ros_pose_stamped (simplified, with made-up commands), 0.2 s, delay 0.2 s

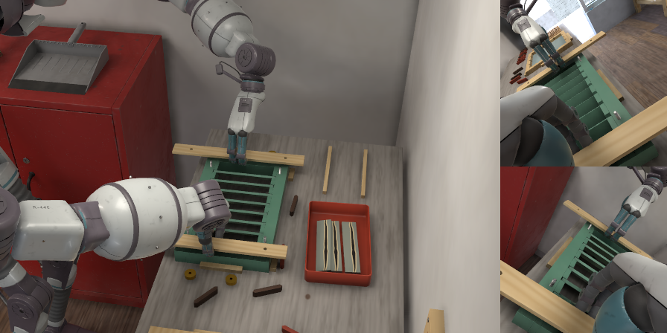R 631 -116 61, 0 0 -100, -8 100 0, 31, tips 22 34 153, 34 86 154, 9 86 154. L 611 231 61, 0 0 -100, -7 100 1, 31, tips 21 -33 153, 33 -84 154, 9 -84 155. Base. Camera 986 -1156 1167, -19 76 -63, 97 24 -1
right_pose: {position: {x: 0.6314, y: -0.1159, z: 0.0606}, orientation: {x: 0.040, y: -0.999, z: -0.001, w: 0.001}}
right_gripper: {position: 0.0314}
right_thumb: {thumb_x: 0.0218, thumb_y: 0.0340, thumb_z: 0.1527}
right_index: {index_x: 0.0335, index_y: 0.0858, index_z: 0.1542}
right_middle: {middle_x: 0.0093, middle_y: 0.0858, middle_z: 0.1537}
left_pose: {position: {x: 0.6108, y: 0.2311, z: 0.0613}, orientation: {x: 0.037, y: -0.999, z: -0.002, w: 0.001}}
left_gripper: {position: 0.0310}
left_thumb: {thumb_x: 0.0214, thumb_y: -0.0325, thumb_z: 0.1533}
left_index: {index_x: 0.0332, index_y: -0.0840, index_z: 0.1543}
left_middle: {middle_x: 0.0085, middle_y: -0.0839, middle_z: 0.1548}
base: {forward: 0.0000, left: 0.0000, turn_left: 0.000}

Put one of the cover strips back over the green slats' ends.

right_pose: {position: {x: 0.6365, y: -0.1074, z: 0.0755}, orientation: {x: 0.000, y: -1.000, z: -0.002, w: 0.001}}
right_gripper: {position: 0.0167}
right_thumb: {thumb_x: 0.0227, thumb_y: 0.0450, thumb_z: 0.1501}
right_index: {index_x: 0.0334, index_y: 0.0795, index_z: 0.1527}
right_middle: {middle_x: 0.0090, middle_y: 0.0804, middle_z: 0.1521}
left_pose: {position: {x: 0.6089, y: 0.2439, z: 0.0841}, orientation: {x: 0.037, y: -0.999, z: -0.002, w: 0.001}}
left_gripper: {position: 0.0161}
left_thumb: {thumb_x: 0.0224, thumb_y: -0.0461, thumb_z: 0.1504}
left_index: {index_x: 0.0326, index_y: -0.0776, index_z: 0.1527}
left_middle: {middle_x: 0.0082, middle_y: -0.0769, middle_z: 0.1527}
